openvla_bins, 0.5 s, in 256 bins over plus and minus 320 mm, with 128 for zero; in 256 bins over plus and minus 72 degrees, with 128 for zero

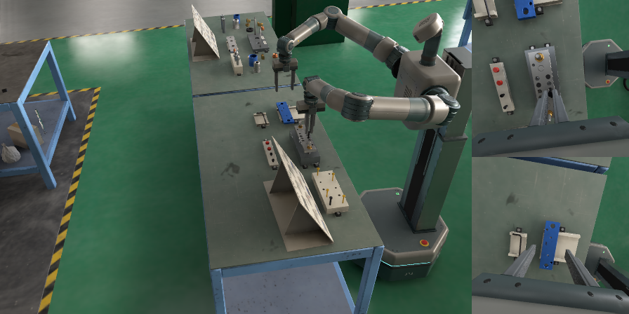R 268 -380 2342, 5 77 63, 99 -13 8, 76. L 358 -130 2079, 5 77 63, 99 -12 6, 12. Base. Camera 1360, -5 -77 -63

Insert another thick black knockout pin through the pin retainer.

128 128 128 128 128 128 152 129 134 133 128 128 128 1 128 128 128
